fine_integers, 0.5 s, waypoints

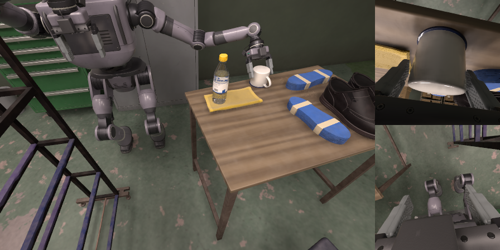R 399 60 1005, 0 0 -100, 0 -100 0, 94. L 272 773 776, 62 9 -78, -14 99 0, 94. Camera 1018 329 1238, -70 6 -71, 13 99 -5
39894,5999,100545,-31415,9,4,9400,27205,77311,77606,-1741,24542,604,9400

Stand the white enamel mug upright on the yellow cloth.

39900,5990,100544,-31416,9,-3,9400,27195,77415,77020,-1360,18494,1051,9400
